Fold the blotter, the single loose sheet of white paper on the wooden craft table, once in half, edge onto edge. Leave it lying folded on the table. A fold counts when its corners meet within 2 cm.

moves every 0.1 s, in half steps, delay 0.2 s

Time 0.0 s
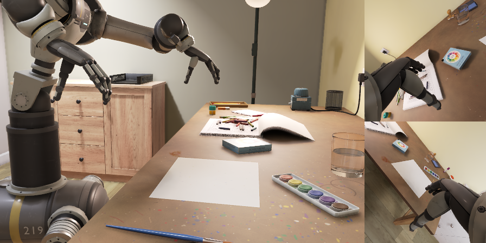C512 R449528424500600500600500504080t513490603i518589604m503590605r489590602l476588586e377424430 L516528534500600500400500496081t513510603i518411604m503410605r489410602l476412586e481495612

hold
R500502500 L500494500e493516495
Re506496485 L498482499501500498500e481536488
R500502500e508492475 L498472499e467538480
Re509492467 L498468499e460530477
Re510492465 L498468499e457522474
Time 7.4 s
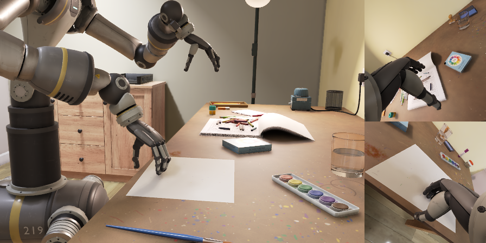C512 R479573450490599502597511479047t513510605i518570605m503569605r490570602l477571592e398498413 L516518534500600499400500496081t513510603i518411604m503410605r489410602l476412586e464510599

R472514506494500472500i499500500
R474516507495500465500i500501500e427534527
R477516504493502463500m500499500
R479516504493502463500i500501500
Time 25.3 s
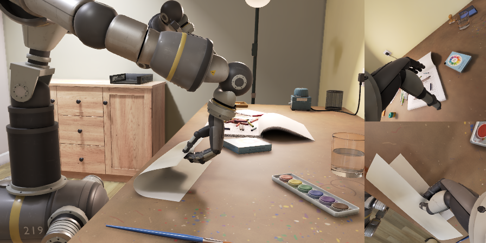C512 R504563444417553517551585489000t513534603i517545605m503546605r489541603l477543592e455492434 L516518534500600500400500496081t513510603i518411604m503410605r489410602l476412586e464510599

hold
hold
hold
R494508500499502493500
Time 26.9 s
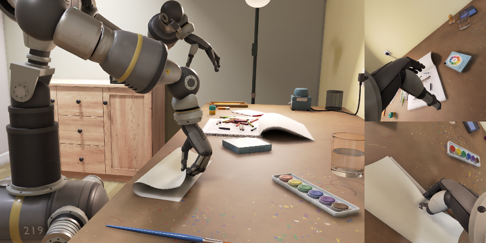C512 R503573444459591510588542477000t512533604i517546605m503547605r489543603l477545592e434489417 L516518534500600500400500496081t513510603i518411604m503410605r489410602l476412586e464510599

R501502498490502466500t500498501i500501500m500501500r500501499l500503500
R503502499492502471500t500495500i500504500m500505500r500505500l500505500
R503502499495502476500t500499500i500501500m500501500r500501500l500501500
R503504499494502478500t500496500i500504500m500504500r500504500l500503500
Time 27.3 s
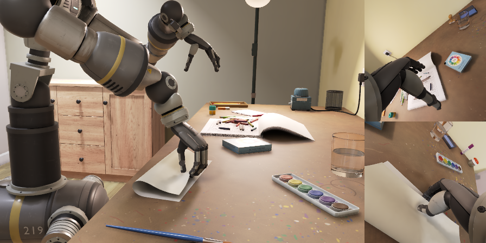C512 R504573443485599504595516474011t512527605i517551605m503551605r489552602l477553592e427488414 L516518534500600500400500496081t513510603i518411604m503410605r489410602l476412586e464510599

R503504499494504478500t500499500i500501500m500501500r500501500l500501500
R504502500496504483500t500496500i500504500m500504500r500504500l500504500e496502500
R503502497496504488500t500499500i500501500m500501500r500501500l500501500
R506504496496506488500t501496500i500504500m500504500r500503500l500504500
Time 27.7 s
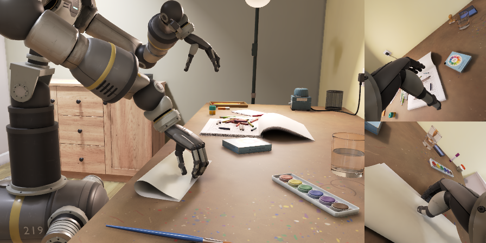C512 R506574443502600499596498472018t512524605i517555605m503555605r489555602l476556592e424489414 L516518534500600500400500496081t513510603i518411604m503410605r489410602l476412586e464510599

R503504497496506490500t501493500i500506500m500506500r500506500l501506500
Rt501491500i500507500m500507500r500507500l501508500
Rt501491500m500505500
R498506499500500500500t501491500
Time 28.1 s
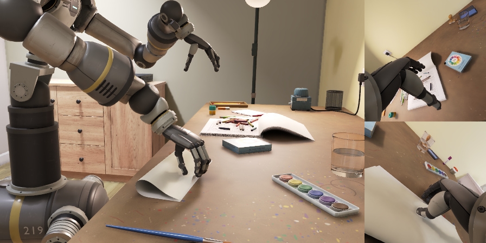C512 R507573443511599497594488468026t512520605i517559605m503559605r489559602l477561592e424490414 L516518534500600500400500496081t513510603i518411604m503410605r489410602l476412586e464509599

Rt501491500r500501500
hold
Rt501493500
R498506499498500499500t501498501i500498500m500498500r500498500
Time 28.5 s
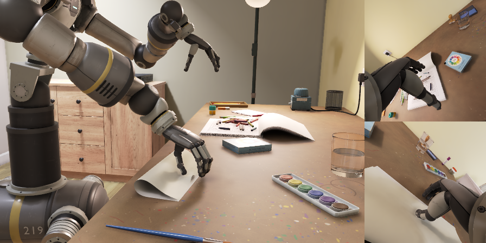C512 R507573442512599496594487468035t512516604i517563605m503564605r489564602l477566592e424490414 L516518534500600500400500496081t513510603i518411604m503410605r489410602l476412586e464509599

R494506500494500487500t500502501m500499500r500496500l500497500
R490504503492500477500t501511499i500494499m500497499r500494500l500493500
R488506502492500477500t502524494i500488497m500494498r500495500l500493500
R493506501492500482500t502526492i500486496m500492498r500496500l500495500
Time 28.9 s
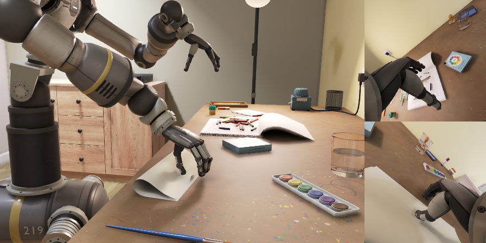C512 R506573443518598494593481469034t513516604i517562605m503563605r489561602l477565592e422491414 L516518534500600499400500496081t513510603i518411604m503410605r489410602l476412586e464509599

R493502501495500485500t503528488i500484495m501489497r500495500l500495500
R493500501496500488500t501514494i500490497m500492498r500494500l500495500
R493500501496500490500t498482507i500507503m500503502r500499500l500499500
R495502502497502490500t498484507i500506502m500505503r500500499l500500499
